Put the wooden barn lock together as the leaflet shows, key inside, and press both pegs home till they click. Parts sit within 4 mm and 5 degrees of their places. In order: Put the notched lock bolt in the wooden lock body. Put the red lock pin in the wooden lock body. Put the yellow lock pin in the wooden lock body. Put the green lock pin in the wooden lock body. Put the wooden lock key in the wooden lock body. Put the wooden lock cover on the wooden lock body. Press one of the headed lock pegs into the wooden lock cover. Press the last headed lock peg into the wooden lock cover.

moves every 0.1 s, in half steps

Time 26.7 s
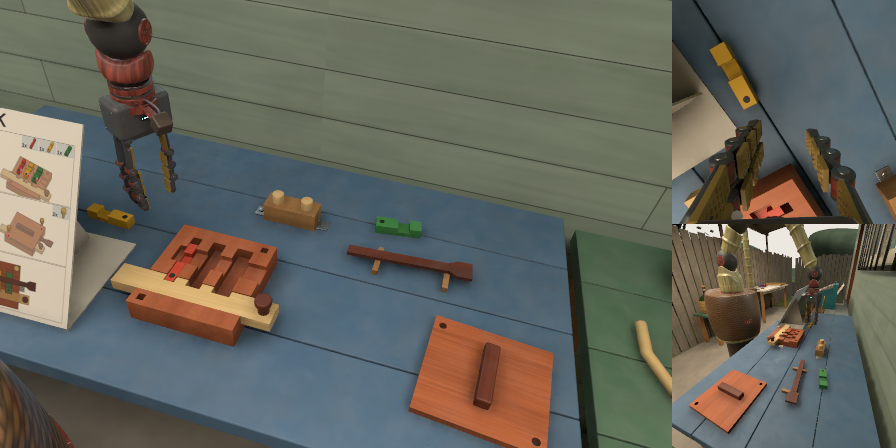C541 R427642425501600500565500576047e419486366

R396504494501438502500
R410510494501444502500
R445520496501462502500
R479524497501480502500
R499516498501492502500
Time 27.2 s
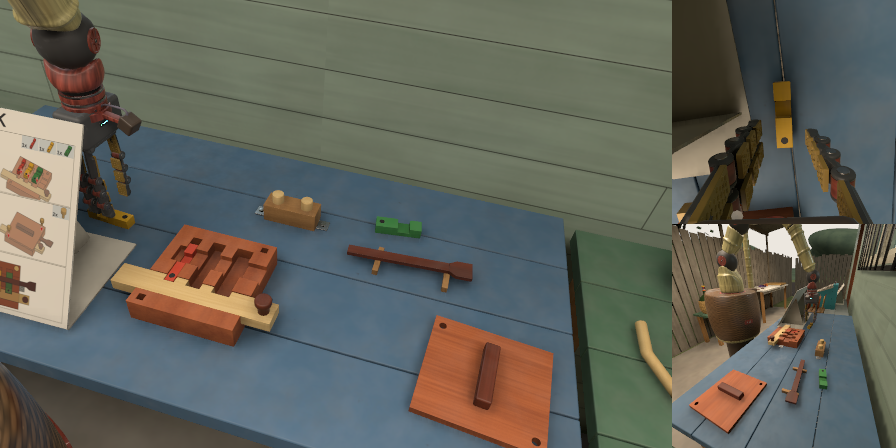C541 R412647425500600500533500594047e409488369

R503504498
hold
hold
hold
hold
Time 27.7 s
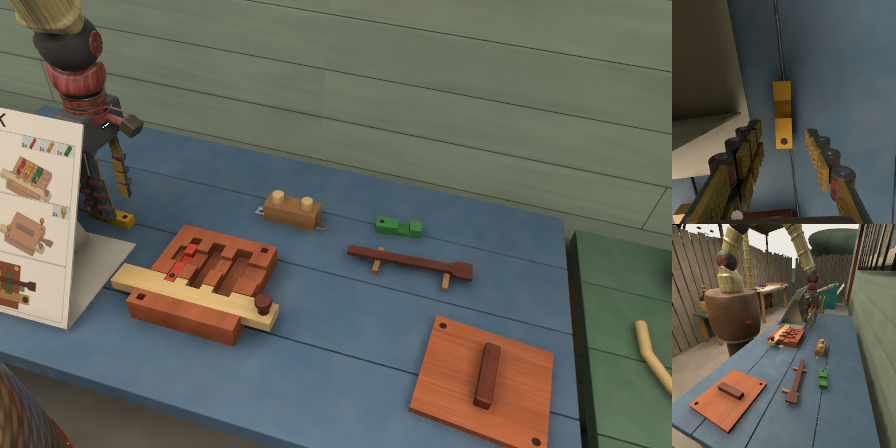C541 R412648425500600500533500594047e409488369

R501508497500502500491
R502518496
R501526494
R501524497
R499520496
